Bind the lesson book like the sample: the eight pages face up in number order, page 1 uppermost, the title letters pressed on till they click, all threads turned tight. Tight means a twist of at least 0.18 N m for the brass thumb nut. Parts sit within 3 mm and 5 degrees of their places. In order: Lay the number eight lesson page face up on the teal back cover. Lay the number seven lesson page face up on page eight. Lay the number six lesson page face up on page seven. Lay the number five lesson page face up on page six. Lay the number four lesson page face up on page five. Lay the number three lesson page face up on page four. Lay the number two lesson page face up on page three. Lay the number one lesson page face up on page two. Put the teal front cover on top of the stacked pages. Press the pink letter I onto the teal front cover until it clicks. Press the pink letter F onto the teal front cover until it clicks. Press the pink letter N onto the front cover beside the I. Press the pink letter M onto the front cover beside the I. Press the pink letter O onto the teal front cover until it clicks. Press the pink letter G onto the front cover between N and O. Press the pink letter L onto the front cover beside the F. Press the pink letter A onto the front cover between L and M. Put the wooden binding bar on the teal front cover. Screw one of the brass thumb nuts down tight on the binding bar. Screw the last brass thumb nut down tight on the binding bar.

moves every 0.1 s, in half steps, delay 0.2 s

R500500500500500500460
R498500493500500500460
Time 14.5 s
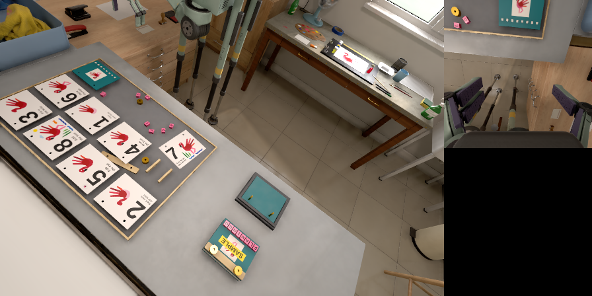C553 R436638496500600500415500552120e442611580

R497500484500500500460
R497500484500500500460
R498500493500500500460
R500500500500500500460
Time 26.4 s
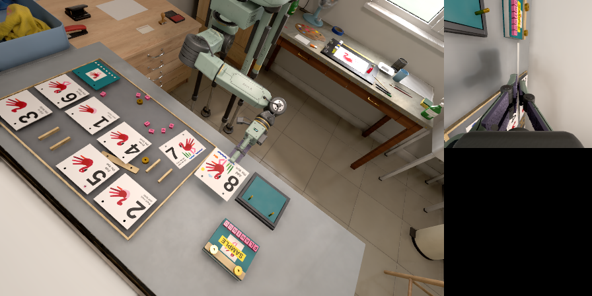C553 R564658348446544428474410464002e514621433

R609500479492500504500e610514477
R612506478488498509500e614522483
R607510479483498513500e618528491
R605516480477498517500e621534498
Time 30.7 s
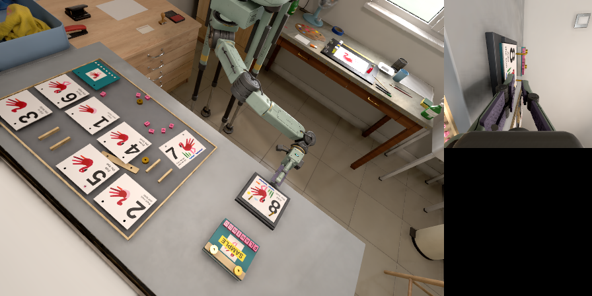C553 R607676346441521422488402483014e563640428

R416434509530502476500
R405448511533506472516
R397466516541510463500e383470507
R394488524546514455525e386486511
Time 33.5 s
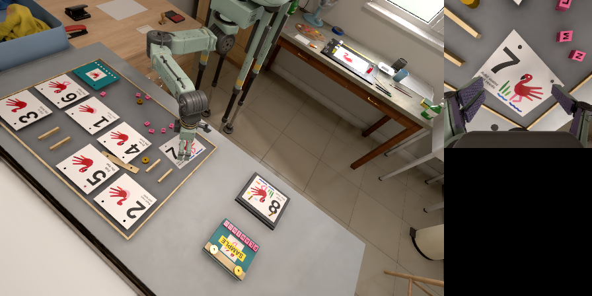C553 R511684374500600500496500600118e474636456

R500512500
R499524502
R499530502500498500500
R501524503
R501518503
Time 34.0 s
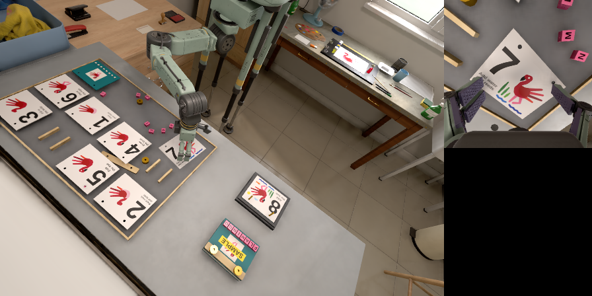C553 R511687375499600500496500600118e474638456

R500514500
hold
hold
hold
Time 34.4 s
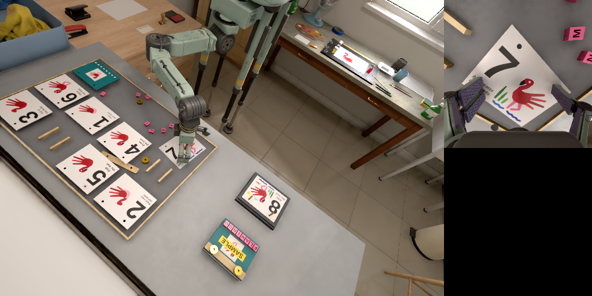C553 R511690375500600500495500600119e473640456

R500504500
R500508500
R498508499500492500500
R498508499500478500500
R496510499500468500500
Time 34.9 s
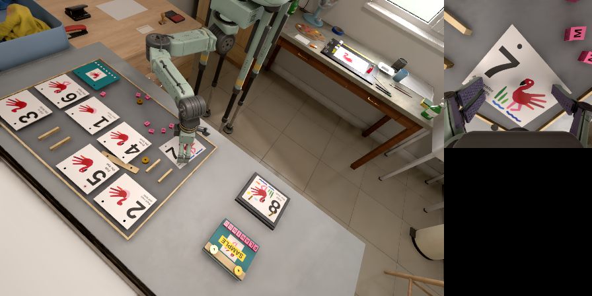C553 R511691375500600500494500600119e473640456

R496510499500462500500
R494510500502460501500
R496510501502458501500
R497510501502456501500
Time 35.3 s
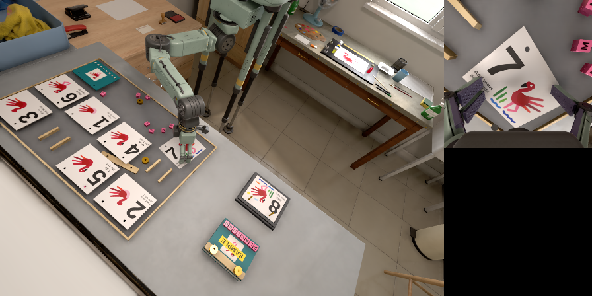C553 R511691374500600499473501596119e473641456

R500510500502456501500
R500510500504458501500
R502510501504458501500
R503510503504458501500
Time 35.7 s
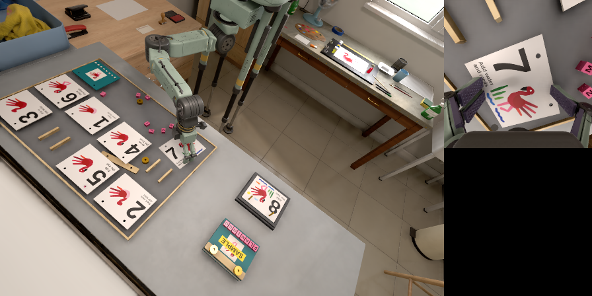C553 R510691374500600499447501585119e473642456

R503510503502456501500
R502510501502456501500
R500512500504458501500
R499510502504458501500
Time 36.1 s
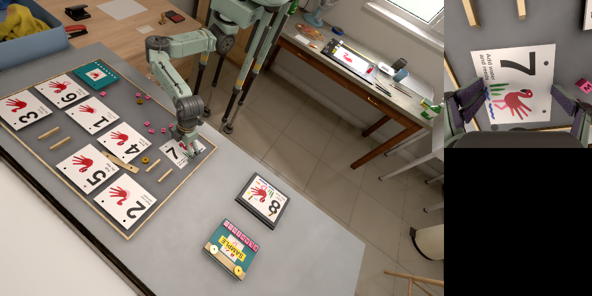C553 R510691374500600498425501566119e473643457

R501510503502458501500
R501512503501458503500
R500512500501458503500
R500512500502456501500
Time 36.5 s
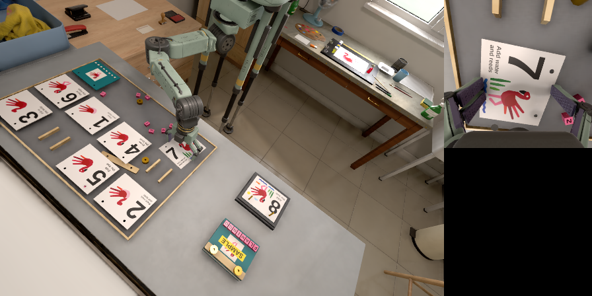C553 R510691374500600499408501540119e473644456

R499510502502456501500
R499512502501458503500
R501512503501456503500
R501510503501458503500
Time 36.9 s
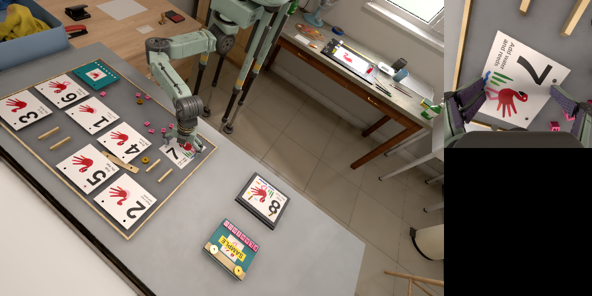C553 R510691374501600499401501516119e473644456

R499510502501460503500
R499510502501468503500
hold
hold
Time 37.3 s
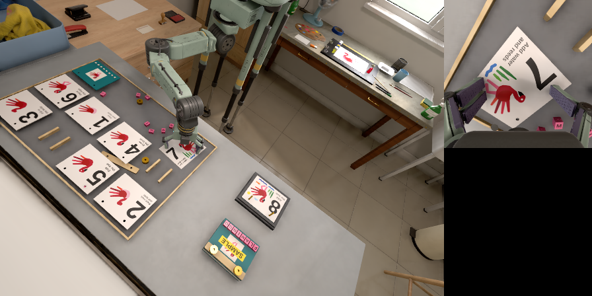C553 R510691374500600500401500490118e473645456

hold
R500490500
R501472503502498501490
R505460510504508499460e503474499
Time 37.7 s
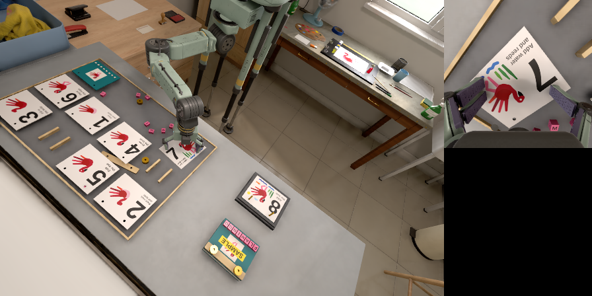C553 R510691374500600500401500486118e473644456

R512462519509520499460e505458498
R514474520509524499500e504458499
R509490512506514500500
R502498505503504499460
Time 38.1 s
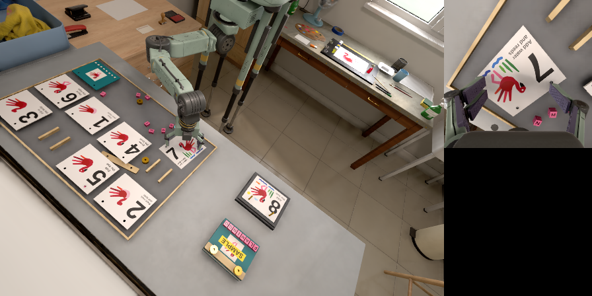C553 R512684377501600504400501495105e474638456

R500500500500500500460
R500500500500500500460
R500500500500500500460
R500500500500500500460
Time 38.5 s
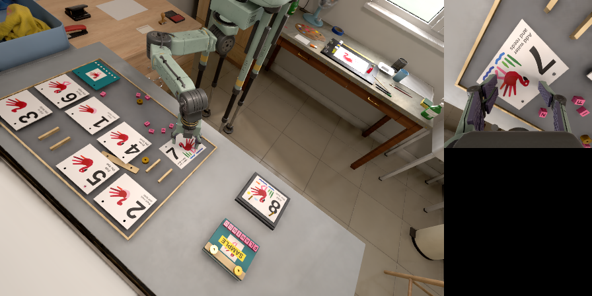C553 R513683378501600505400501499069e474637456

R500500500500500500465
hold
hold
hold
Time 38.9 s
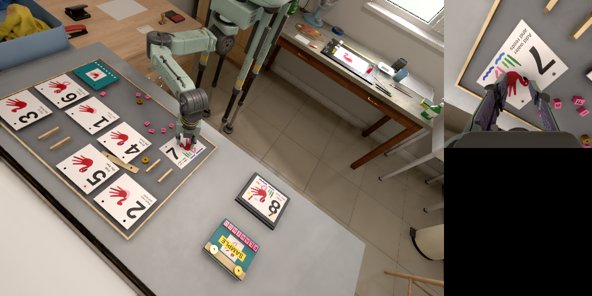C553 R513683378501600505400501499032e474637456

R501500503500502500500
R507498511504512499500
R512496519510524497500e502482501
R519494526512530496500e500470506
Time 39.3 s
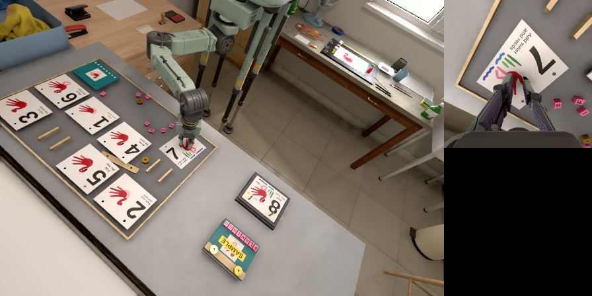C553 R513683378502600506400502500020e474637456

R518492528511534498500e501474503
R520492528513534498500
R520492528514534496500
R520492526512534496500e499486504
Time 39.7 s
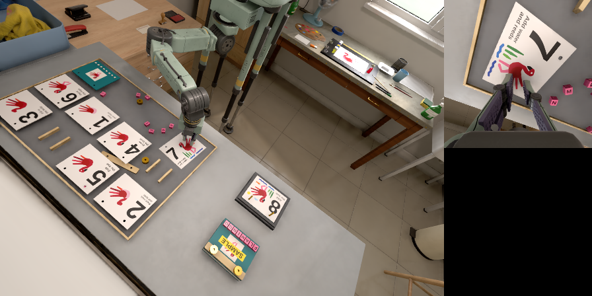C553 R516681384506599513403502523020e474632457

R520492528514534496500e499470510
R520492528514532496500e496478511
R520496526515532495500e495492509
R517506523515524493500
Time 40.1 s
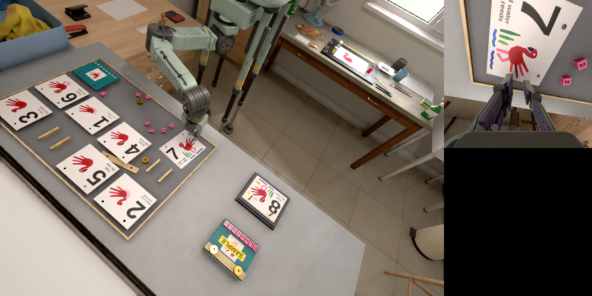C553 R521680389512597520411501546020e474629458

R514516520518514491500
R508522513513506492500
R504522506506502494500
R500514500
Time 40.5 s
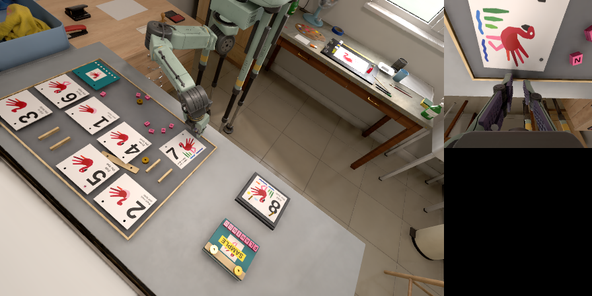C553 R524682394521594529419500559020e473631458

hold
hold
hold
R500500500
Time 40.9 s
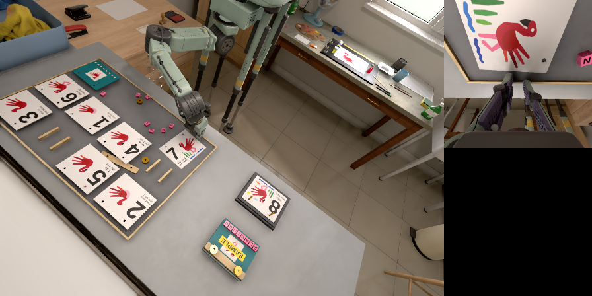C553 R524684394522593530419501559020e473633458

R500502500502500501500
R500504500
R502506501500500500500
R500506500
R500506500
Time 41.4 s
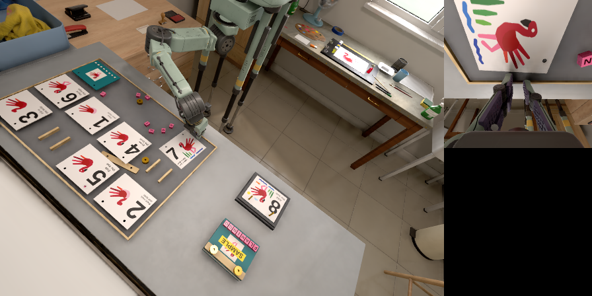C553 R525685394522593530419500559020e473633458

R500500500
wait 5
R498500499
R495500496499500502500
R493500491496500505500
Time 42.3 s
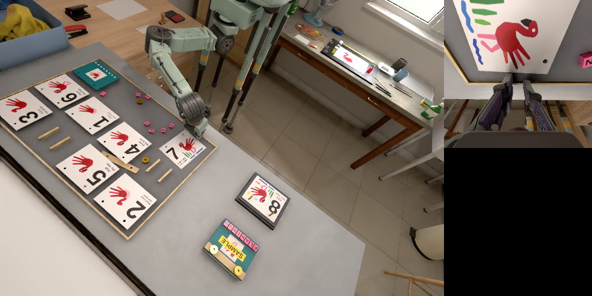C553 R525685394522593530419500559020e473633458

R491502488491500507500
R490502486485500512500
R488504485480500514500
R490504486475500517500
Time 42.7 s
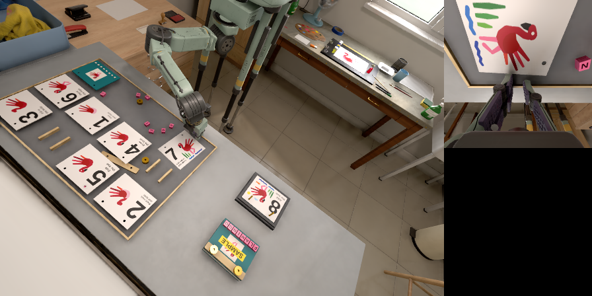C553 R523685392517595525419499559020e473632458

R491506488472500518500
R494504492475500517500e491474520
R499504497485500512500
hold
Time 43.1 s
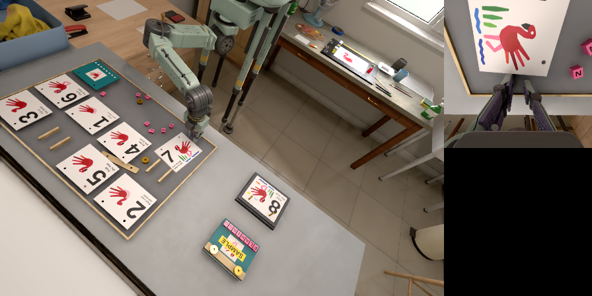C553 R521686389504600506419500559020e471628462

hold
hold
R500500500
R499500497
R498500495
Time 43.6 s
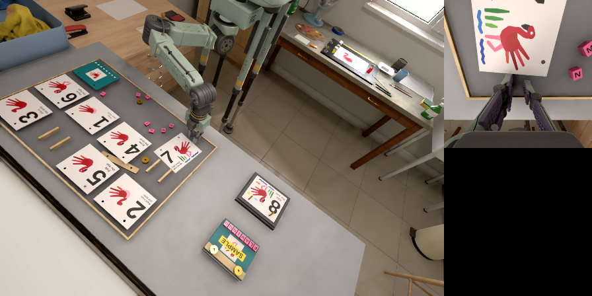C553 R521686390503600505419499559020e470627463

hold
R497500497
R496500499
hold
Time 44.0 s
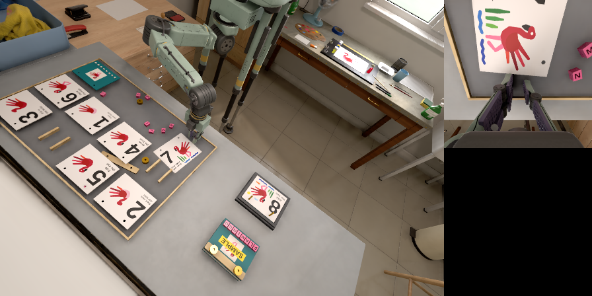C553 R521686389503600505419499559020e471627463

R496500501
R493500502
R490500503
R490500503
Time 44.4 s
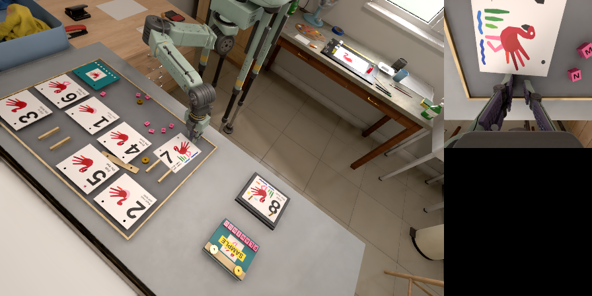C553 R520686389503600505419499559020e470627463

R492500504
R492500504
hold
R497500501
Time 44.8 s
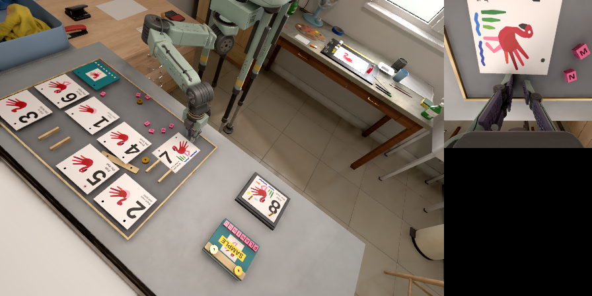C553 R518686390503600505419499559020e469627464

R497500501
hold
hold
hold
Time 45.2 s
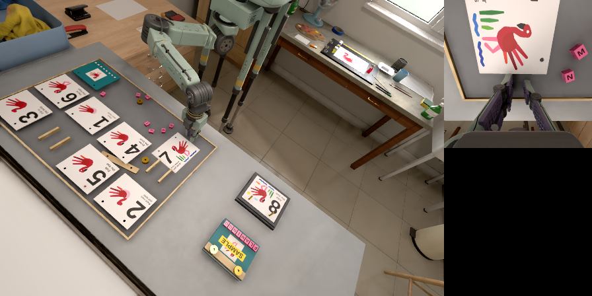C553 R518686390503600505419499559020e469627465

hold
R500502500
hold
hold
hold
hold
R499502497
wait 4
R499500497
hold
R499496496
R499492497
R498486495
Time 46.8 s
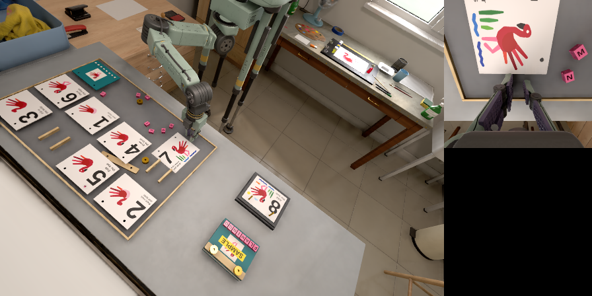C553 R518686390503600506419499559020e469627465

R498482495
R498480495
R496478494
R496478494
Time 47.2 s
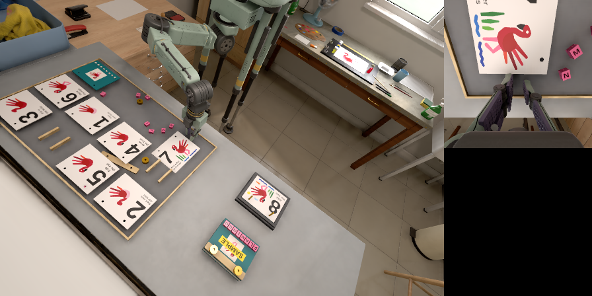C553 R518683390503600506419499559020e470626465

R496478492
R496480492
R496480492
R496480492
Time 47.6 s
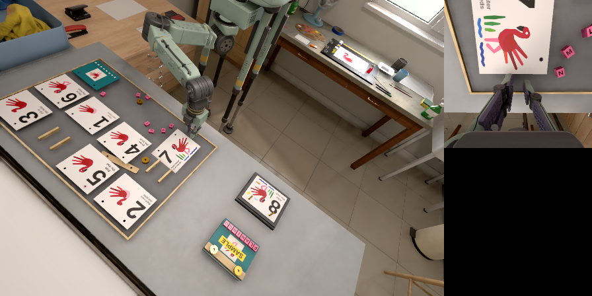C553 R517679390503600506419499559020e470624464

R498482495
R498488495
hold
hold
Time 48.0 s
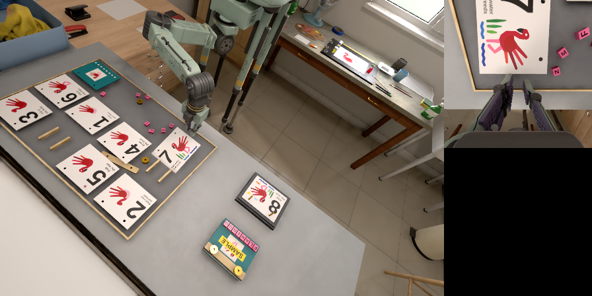C553 R517675389503600505419499559020e471623464

hold
R501498498494502504500
R499496497486502510500
R499494496480502514500
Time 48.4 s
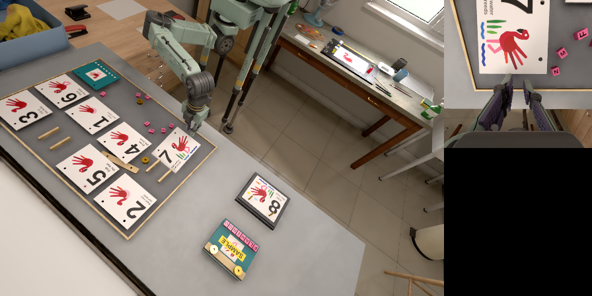C553 R517675389501600503420499560020e471623465

R498494495477502517500
R498494493476504519500
R496492492474504520500
R494492492474504520500
